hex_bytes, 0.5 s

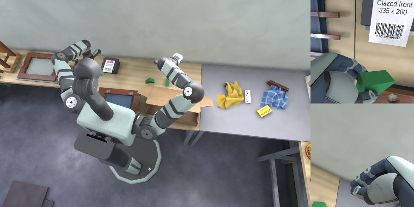R 86 1010 690, 9 98 16, 52 -18 83, 0, tips 13 35 104, 20 42 105, 5 41 105, -9 34 51. L -481 1256 782, 54 57 -62, 53 -80 -28, 22, tips 13 -21 104, 20 -55 105, 5 -55 105, -8 -36 47. Base. Camera 1397, -4 92 38, 100 4 0

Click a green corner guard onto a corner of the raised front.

7DD80A80A802809802FFF80080080080080080080080080080080080080B81980F800800800E848008008008008008008008008008008008007F488E808
